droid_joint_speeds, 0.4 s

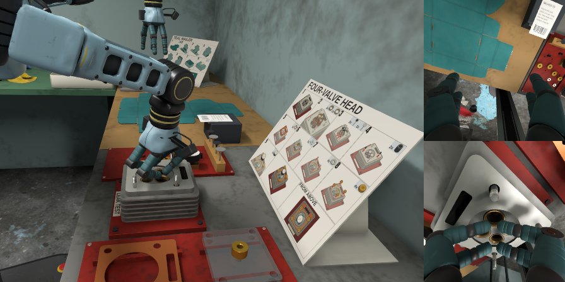R joints 40 92 -60 116 -86 71 -1, 347 -371 879, -8 19 -98, -92 -39 0, 7, tips 19 -12 107, 19 11 107, -19 10 107, -19 -11 107. L joints 104 32 -90 84 -79 98 -37, 518 134 1090, 0 0 -100, 0 -100 0, 112, tips 19 66 131, 19 -66 131, -19 -66 131, -19 66 131. Torso joints 715. Base. Camera 155 -934 1213, 47 80 -38, 87 -48 7

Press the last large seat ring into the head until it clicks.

[-0.04, -0.06, -0.03, -0.05, -0.05, -0.05, 0.00, 0.89, 0.000, 0.000, 0.000, 0.000, 0.000, 0.000, 0.000, 0.000, 0.000, 0.000, -0.001, 0.003, 0.00, -0.01, 0.00, -0.01, 0.00, 0.00, 0.00, 0.00, 0.000, 0.000, 0.000, 0.000, 0.000, 0.000, 0.000, 0.000, 0.000, 0.000, 0.000, 0.000, 0.000, 0.000, 0.000, 0.000]
